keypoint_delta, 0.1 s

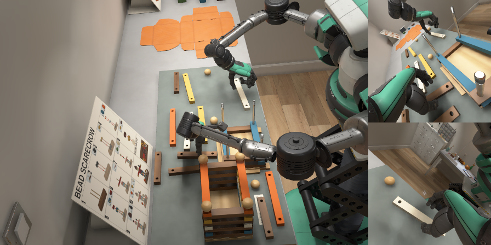R 140 981 1285, 1 100 1, 99 -1 16, 44, tips 15 17 124, 24 76 125, 6 76 125, -10 40 66, -21 39 59. L -38 978 952, 2 100 -1, -8 -1 -100, 44, tips 15 -18 124, 24 -76 126, 7 -76 125, -10 -40 66, -21 -39 60. Base. Camera 1886, -6 67 74, 100 10 0

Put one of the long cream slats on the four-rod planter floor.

R500500500496501499505501500t500500500i500499500m500500500r500500500l500500500 L503503502500501507500500498t500500500r500500500l501500499 B500500500
